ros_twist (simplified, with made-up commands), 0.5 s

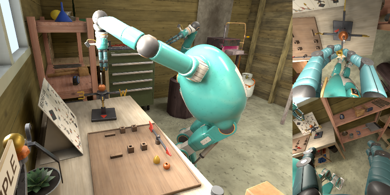R 285 -295 361, 70 51 -50, 48 -85 -21, 126, tips 0 -75 146, 12 74 147, -12 74 147. L 516 367 286, -1 0 -100, 50 -87 0, 6, tips 0 11 145, 12 -7 147, -12 -16 146. Base. Camera 20 1261 525, 26 -89 -37, -96 -29 2

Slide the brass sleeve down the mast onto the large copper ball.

right_twist: {linear: {x: 0.000, y: 0.000, z: 0.000}, angular: {x: 0.00, y: 0.00, z: 0.00}}
right_gripper: {position: 0.126}
right_thumb: {thumb_x: 0.000, thumb_y: 0.000, thumb_z: 0.000}
right_index: {index_x: 0.000, index_y: 0.000, index_z: 0.000}
right_middle: {middle_x: 0.000, middle_y: 0.000, middle_z: 0.000}
left_twist: {linear: {x: 0.029, y: 0.001, z: -0.004}, angular: {x: 0.00, y: 0.00, z: 0.00}}
left_gripper: {position: 0.000}
left_thumb: {thumb_x: 0.000, thumb_y: 0.000, thumb_z: 0.000}
left_index: {index_x: 0.000, index_y: 0.000, index_z: 0.000}
left_middle: {middle_x: 0.000, middle_y: 0.000, middle_z: 0.000}
cmd_vel: {linear: {x: 0.000, y: 0.000}, angular: {z: 0.000}}
